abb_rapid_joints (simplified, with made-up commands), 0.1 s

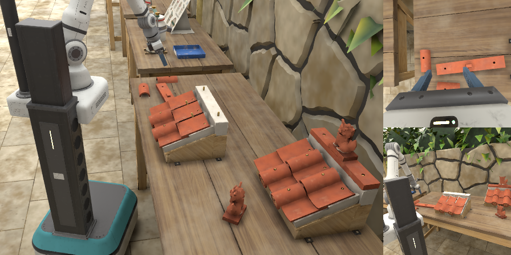R joints 43 19 131 -25 9 48, 392 -333 187, 23 -31 -92, -91 -41 -9, 78. Torso joints 556. Base. Camera -1342 -700 880, 84 10 -53, 14 -99 4
MoveAbsJ [43.2,18.8,130.5,-25.1,9.4,47.6], v10, fine, tool0;
g_MoveTo 78.0;
Set_torso [556.0];
Set_base [0.0,0.0,0.0];

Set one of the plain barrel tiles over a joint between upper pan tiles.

MoveAbsJ [38.3,24.1,127.2,-48.5,9.8,75.1], v1000, fine, tool0;
Set_base [0.1,0.0,0.0];
